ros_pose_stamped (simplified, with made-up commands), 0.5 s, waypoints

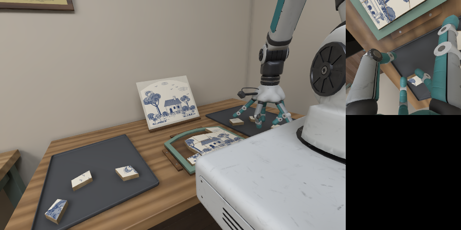R 368 -242 71, 0 1 -100, 15 -99 -1, 60, tips 0 -38 147, 109 -35 133, 22 30 147, -22 31 146, -113 -37 129. Base. Camera -8 317 341, 86 -38 -34, -43 -90 -9
pose: {position: {x: 0.3682, y: -0.2420, z: 0.0713}, orientation: {x: -0.997, y: -0.075, z: -0.002, w: 0.003}}
gripper: {position: 0.0598}
thumb: {thumb_x: 0.0000, thumb_y: -0.0380, thumb_z: 0.1468}
index: {index_x: 0.1086, index_y: -0.0352, index_z: 0.1330}
middle: {middle_x: 0.0224, middle_y: 0.0304, middle_z: 0.1468}
ring: {ring_x: -0.0222, ring_y: 0.0308, ring_z: 0.1465}
little: {little_x: -0.1127, little_y: -0.0366, little_z: 0.1290}
base: {forward: 0.0000, left: 0.0000, turn_left: 0.000}

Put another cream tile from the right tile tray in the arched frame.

pose: {position: {x: 0.3671, y: -0.3407, z: 0.0537}, orientation: {x: -0.997, y: 0.082, z: -0.001, w: 0.002}}
gripper: {position: 0.0600}
thumb: {thumb_x: 0.0000, thumb_y: -0.0381, thumb_z: 0.1468}
index: {index_x: 0.1123, index_y: -0.0362, index_z: 0.1293}
middle: {middle_x: 0.0223, middle_y: 0.0302, middle_z: 0.1468}
ring: {ring_x: -0.0223, ring_y: 0.0311, ring_z: 0.1464}
little: {little_x: -0.1124, little_y: -0.0362, little_z: 0.1298}
base: {forward: -0.0001, left: -0.0002, turn_left: 0.000}
